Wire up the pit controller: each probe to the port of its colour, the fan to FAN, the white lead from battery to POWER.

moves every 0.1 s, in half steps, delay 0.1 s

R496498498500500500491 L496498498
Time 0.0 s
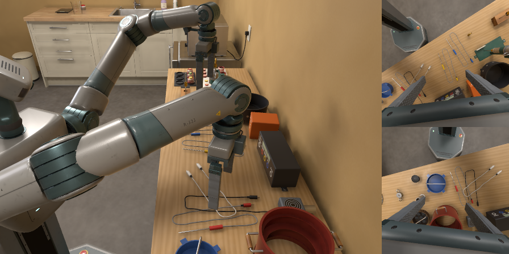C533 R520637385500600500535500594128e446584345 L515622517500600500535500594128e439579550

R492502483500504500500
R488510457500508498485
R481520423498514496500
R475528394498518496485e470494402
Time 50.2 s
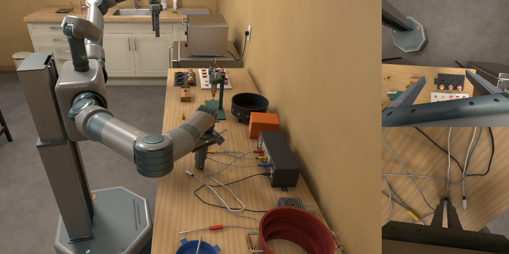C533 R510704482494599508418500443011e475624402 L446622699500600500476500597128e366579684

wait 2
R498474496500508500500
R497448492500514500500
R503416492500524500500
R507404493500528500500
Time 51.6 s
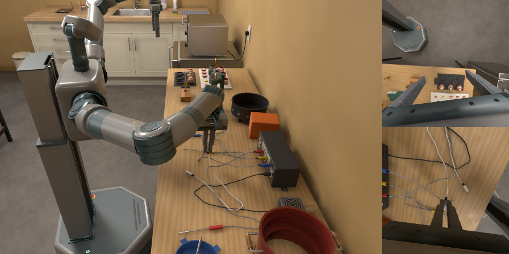C533 R519684485498599510400499491011e475615405 L446622699500600500476500597128e366579684

R542488526500548498500e525478536
R542488526500548498500e525478538
R542490526500550498500e525484536
R542492526500550498500e525482538
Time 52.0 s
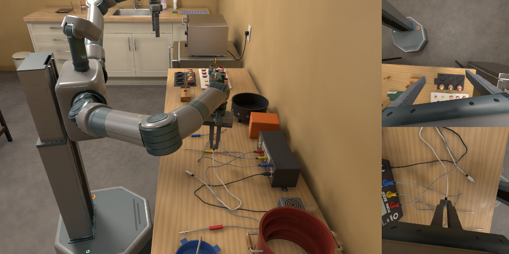C533 R525683489501600510401499515011e479612410 L446623699500600500476500597128e366579684

R542494524500548500500e525484538
R542496524502548500500e525486540
R542498524502548500500
R540498523500548498500
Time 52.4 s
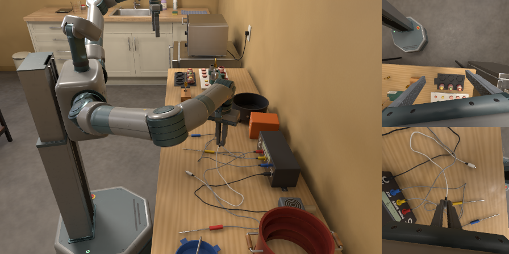C533 R534682494504600509411499546011e483609416 L446623699500600500476500597128e366579684

R542500523500548498500
R546504524500548498500
R548508526500550500500
R548510524500550500500e529492552
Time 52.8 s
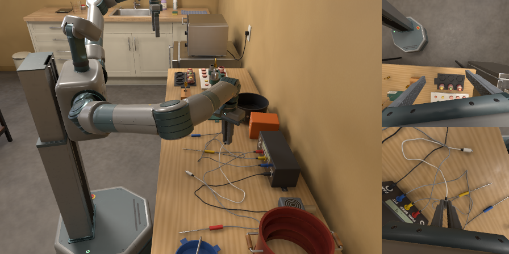C533 R541682498507599507427500568011e487608422 L446622699500600500476500597128e366579684

R548512524500548500500e527490552
R548514522500548498500
R548516522500548498500
R548518520500548498500
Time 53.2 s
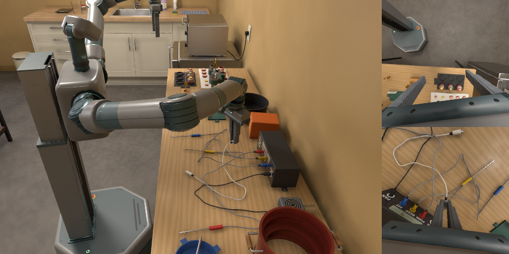C533 R548684502508600506446500584011e492606430 L446623699500600500476500597128e366579684

R546520522502548498500
R546520520502548498500
R542518517502550498500
R539516515500548500500
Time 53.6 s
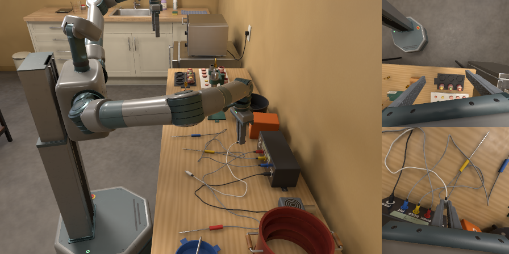C533 R557688506510599503474500597011e496607438 L446623700500600500476500597128e366579684

R545518514500538500500e523508554
R552524516500526500500
R551526512500516498500
R545522508
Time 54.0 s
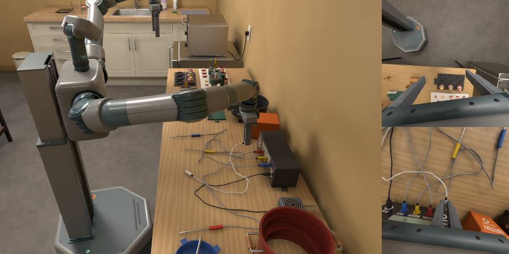C533 R565692508509600501495500600011e500609446 L446623700500600500476500597128e366579684

R528514504
hold
hold
R500498498
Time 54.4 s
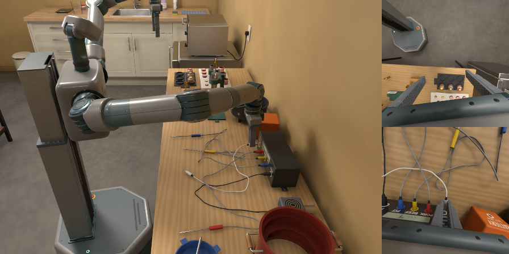C533 R570694509510599501497500600011e502612451 L446623700500600500476500597128e366579684

hold
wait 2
R504498498
R508498497
R514498499
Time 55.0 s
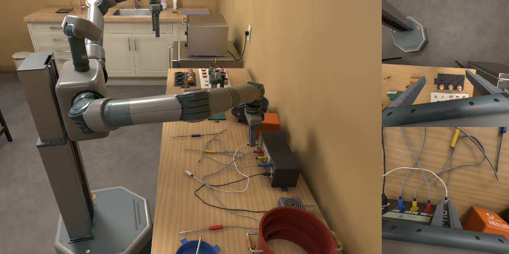C533 R570694509511599500497500600011e502612451 L446623700500600500476500597128e366579684

R516498499
R520498500
R520498498
R522498498
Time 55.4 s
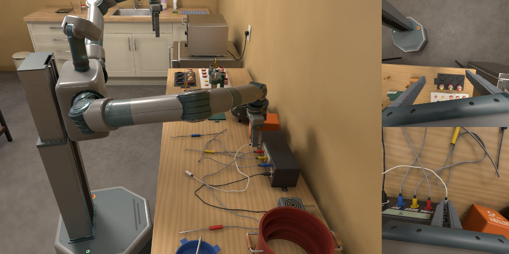C533 R573694509510600500497500600011e503613453 L446623700500600500476500597128e366579684

R526498500
hold
hold
hold
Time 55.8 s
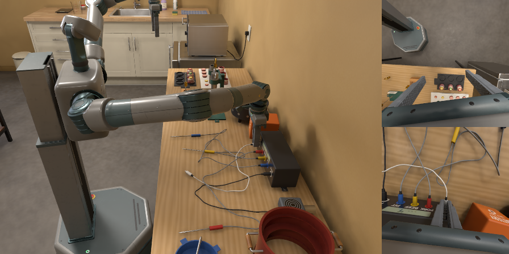C533 R574694509508600500497500600011e504615456 L446622700500600500476500597128e366579684

hold
R504498498
R494498499
R492498499502500496500
R492498499
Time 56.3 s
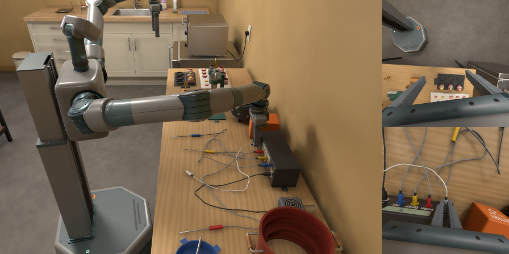C533 R575694509509600500497500600011e504614455 L446623700500600500476500597128e366579684

hold
hold
R496498498500498502519
hold
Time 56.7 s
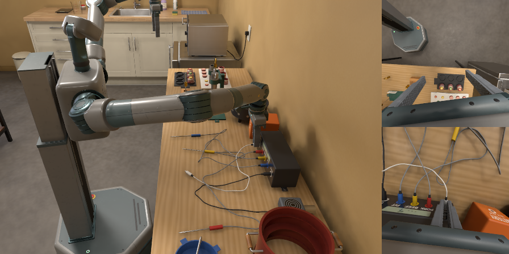C533 R575694509511599500497500600011e503614454 L447623700500600500476500597128e366579684

R498498498
R500498498500500500500
hold
hold
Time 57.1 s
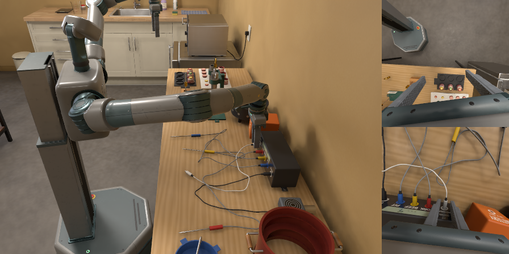C533 R574694509510600500497500600030e504614454 L446623700500600500476500597128e365579684

hold
hold
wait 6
R490474495502500500504e494482497
R477452492502500500506
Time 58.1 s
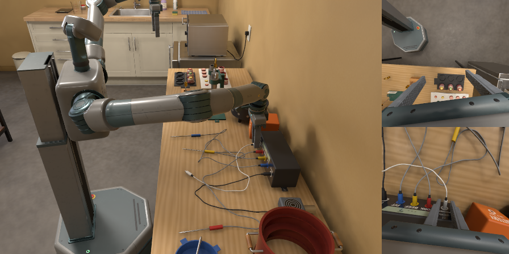C533 R574694509510600500497500600030e504614454 L446623700500600500476500597128e366579684

R465442487500494500500
R456452482500484500500
R458470479500472500500
R462484479500462500500
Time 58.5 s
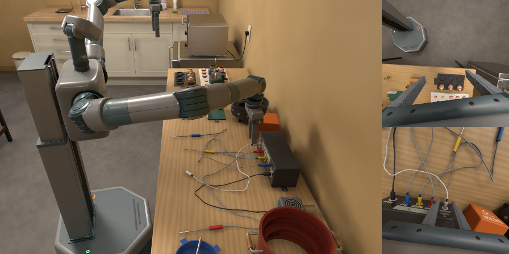C533 R569686508510599501492500600036e501608450 L446623700500600500476501597128e366579684

R460494477500456500500
R456498476500452500500
R449498472500452502500e482502451
R449498470500452502500e480502452
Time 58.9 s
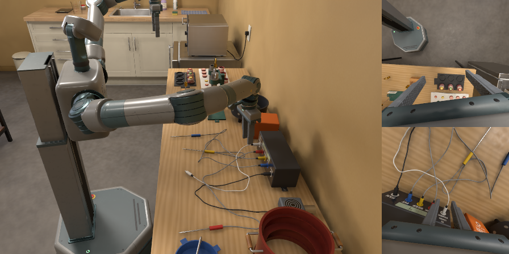C533 R563685504510599503468500595036e498608442 L446623700500600500476500597128e366579684

R447498470500452502500e478504450
R447500470500452500500e478508450
R447500470500452500500e478508452
R447500470500452500500
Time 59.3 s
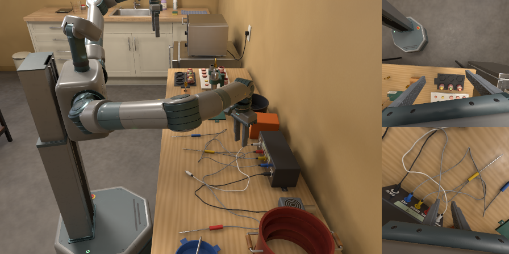C533 R555685500509599506446500584036e494608433 L446623700500600500476500597128e366579684

R447500470500452502500
R447500470500452502500
R447500470500452502500
R447500470500452500500
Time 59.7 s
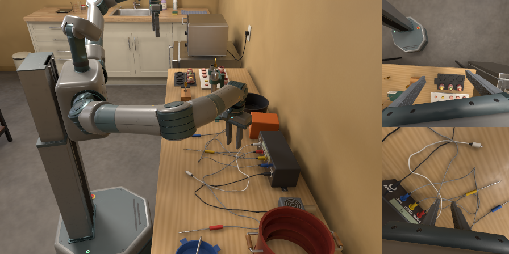C533 R546685495506599508423500563036e489610424 L446623699500600500476500597128e366579684

R447500472500452500500
R449500470500452500500e475508462
R449500470500452500500
R449500470500452502500
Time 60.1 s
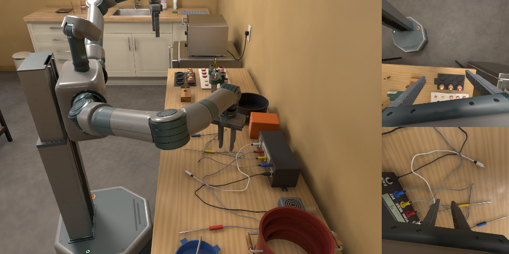C533 R537686491504599509408500540036e485612417 L446623699500600500476500597128e366579684

R451500472500452502500
R454500474500452502500
R458502476500452500500
R458502477500450500500
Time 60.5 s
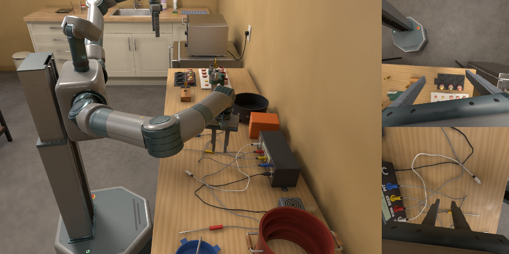C533 R530686487501599510401500513036e480614411 L446622699500600500476500597128e366579684

R452502474500450500500e478510472
R445504471500452500500e473510468
R439506465500452500500e469514465
R435508463500452502500e467518463
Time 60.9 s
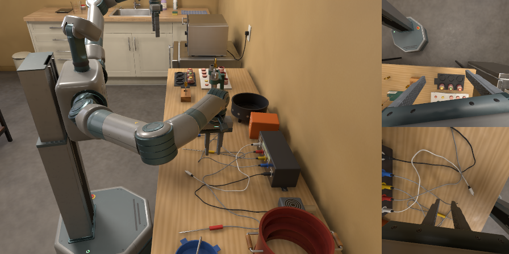C533 R523686483499599510401500489036e476616406 L446622699500600500476500597128e366579684

R435508463500452502500e465520461
R437508465500452502500e467516467
R441508467500452500500e467518467
R443508469500452500500
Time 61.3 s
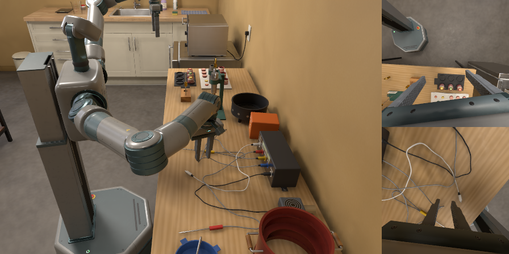C533 R512688477495599509409500459036e470619399 L446622699500600500476500597128e366579684

R445508469500452500500
R447510470500454500500
R456508474500462500500
R464506481500470500500
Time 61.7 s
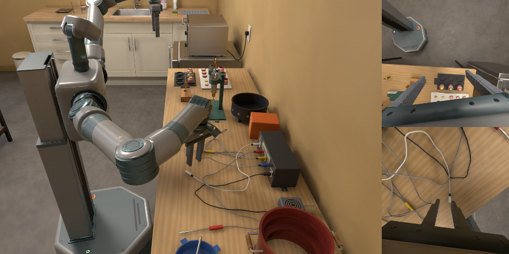C533 R503690472494599508423500436036e465623394 L446622699500600500476500597128e366579684

hold
hold
hold
R496498498500498502500
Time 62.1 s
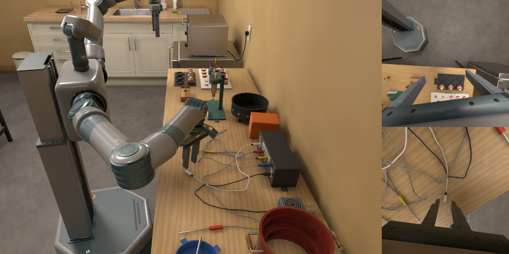C533 R500690470493599507430500429036e462624392 L446622699500600500476500597128e366579684

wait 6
R498500500
hold
hold
R498518500500500500495
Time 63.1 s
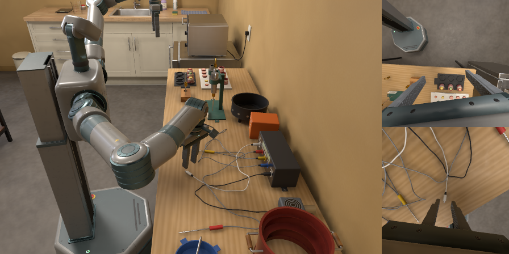C533 R499690470492599507431499428036e462624392 L446622699500600500476500597128e366579684

R498538500500500500488
R498558500
R500566500
R500558500
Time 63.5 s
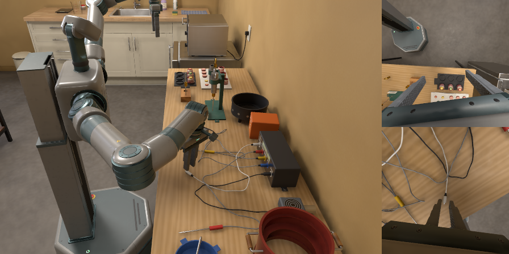C533 R499695470492599507431499428024e463626392 L446622699500600500476500597128e366579684

R498542500e504506502
R498524500500500498500
R498510500500500498497
hold
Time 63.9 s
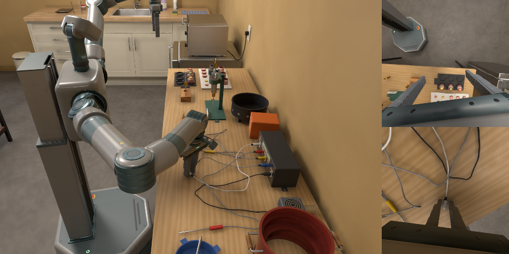C533 R499704471492599507431499428024e463628392 L446623699500600500476500597128e366579684

R498500500500500500479
hold
hold
hold
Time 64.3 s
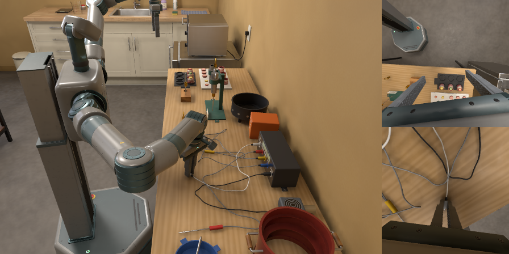C533 R499704471492599507431499428011e463628392 L446622699500600500476500597128e366579684

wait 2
R500474502500506500500
R503446506500512500500
R510416517500518498500
R514404527500524500500
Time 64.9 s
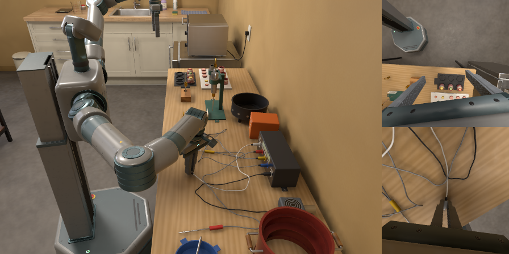C533 R500699471492599507428499431011e463627392 L446622699500600500476500597128e366579684

R519418533500532500500
R521442532500538500500
R525464534500544500500e524468526
R527476536500546500500
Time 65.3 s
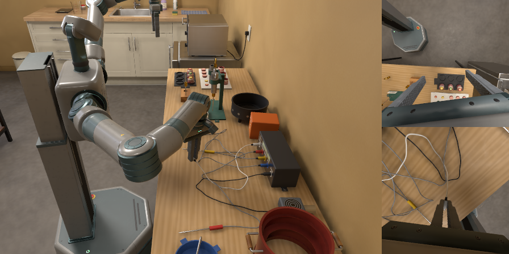C533 R503687476494599508416499445011e466622396 L446623699500600500476500597128e366579684

R532480541500548500500
R536484545500548500500
R538484549502548498500
R540486551502548498500
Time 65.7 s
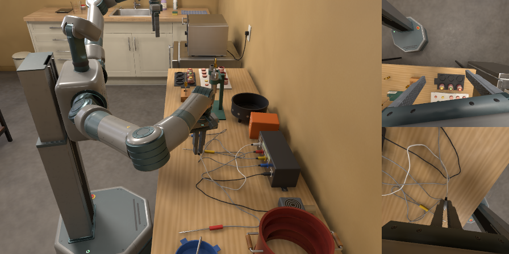C533 R508684482496599509406499466011e471617401 L446622699500600500476500597128e366579684

R538486549502548498500
R538486549500550500500e536470549
R538486549500550500500e534468551
R540486551500548500500
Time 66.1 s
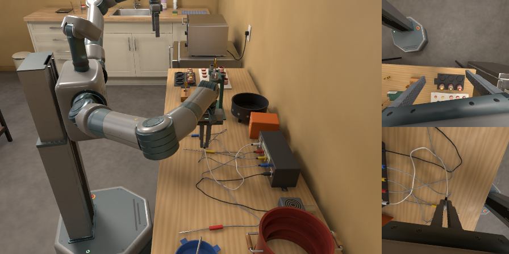C533 R516682492499599510400499497011e477613408 L446622699500600500476500597128e366579684

R540488551502548498500
R540490549502548498500
R538492549500548500500
R538494549500548500500
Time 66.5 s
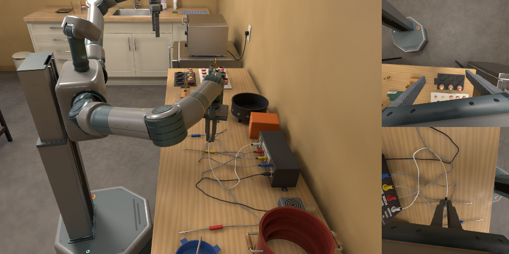C533 R523680500502599510403500525011e483609416 L446623699500600500476500597128e366579684

R538496551500548500500e531474560
R540498551500550498500e531480560
R541500553502550498500e530478564
R541502553502548498500e530486564
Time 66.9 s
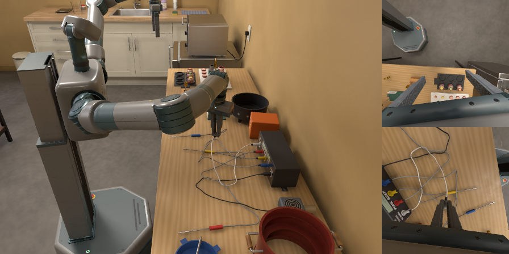C533 R529680508505600509414500551011e488605425 L446623700500600500476500597128e366579684

R541504553502548500500
R541506553500548500500
R539510555500548500500
R539512555500548498500
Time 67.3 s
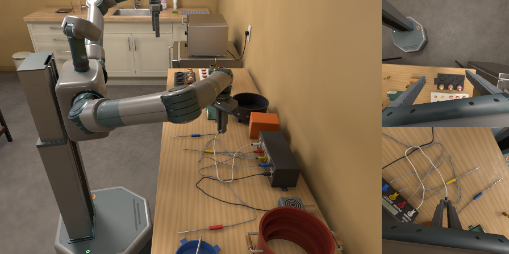C533 R537681517507600507431499572011e493603436 L446623700500600500476500597128e366579684

R539514555502548498500
R539514555502548498500e525494576
R539518555502548498500
R541518555500550498500
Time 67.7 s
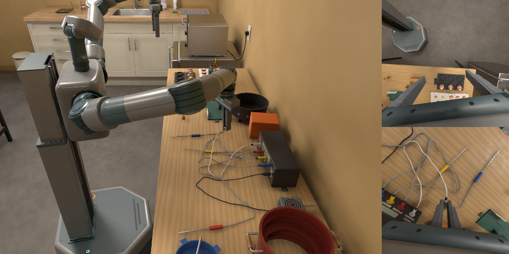C533 R543684527509599505454500589011e497602447 L446623700500600500476500597128e366579684

R541518555500550500500
R541518555500548500500
R539518553502548500500
R536518551502548498500
